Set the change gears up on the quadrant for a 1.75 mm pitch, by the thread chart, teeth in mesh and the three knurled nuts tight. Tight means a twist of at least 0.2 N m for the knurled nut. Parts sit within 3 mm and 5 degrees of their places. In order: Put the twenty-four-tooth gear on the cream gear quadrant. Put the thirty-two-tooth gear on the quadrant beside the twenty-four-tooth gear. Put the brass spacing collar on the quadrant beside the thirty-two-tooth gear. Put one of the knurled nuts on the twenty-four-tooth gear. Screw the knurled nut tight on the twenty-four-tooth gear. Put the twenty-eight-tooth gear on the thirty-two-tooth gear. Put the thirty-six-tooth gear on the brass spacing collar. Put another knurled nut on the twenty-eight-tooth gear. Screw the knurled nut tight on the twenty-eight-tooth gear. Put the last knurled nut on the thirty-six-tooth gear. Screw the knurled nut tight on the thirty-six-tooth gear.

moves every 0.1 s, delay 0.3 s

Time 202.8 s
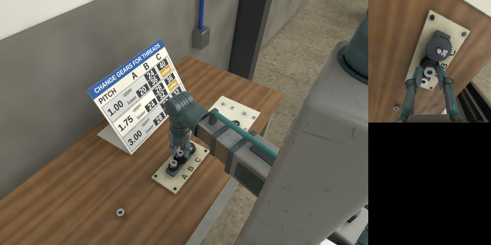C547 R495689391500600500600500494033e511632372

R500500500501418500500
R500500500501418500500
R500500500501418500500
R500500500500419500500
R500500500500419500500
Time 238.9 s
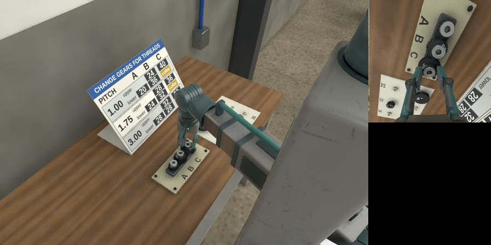C547 R502689401500600500400500510033e517632381

hold
hold
hold
hold
hold
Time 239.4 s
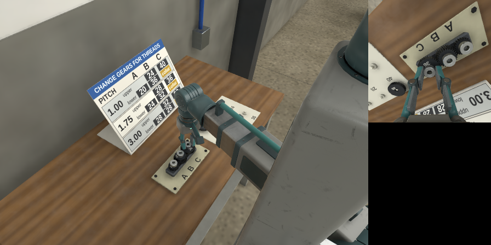C547 R502689401500600500409500459025e517632381

hold
R500500500500523500500
R500500500500546500500
R500500500500566500500
R500500500500574500500
R500500500500576500500
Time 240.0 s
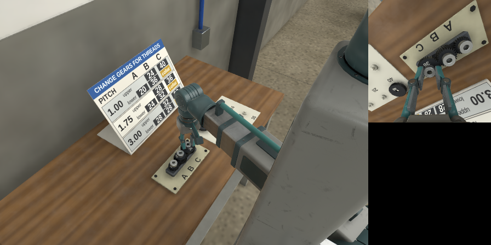C547 R502689401500600500408500462025e517632381

R500500500500577500500
R500500500500577500500
R500500500500578500500
R500500500500578500500
R500500500500578500500
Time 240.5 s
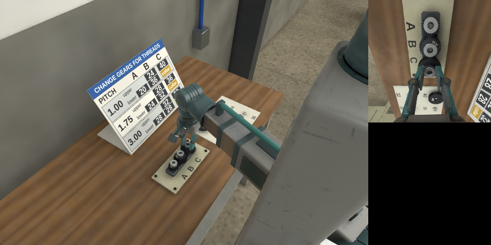C547 R502689401500600500421500561025e517632381

R500500500500577500500
R500500500500577500500
R500500500500577500500
R500500500500578500500
R500500500500578500500
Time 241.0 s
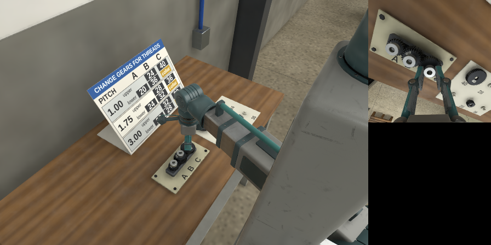C547 R502689400500600500513500599025e517632380

R500500500500578500500
R500500500500577500500
R500500500500577500500
R500500500500577501500
R500500500500578501500
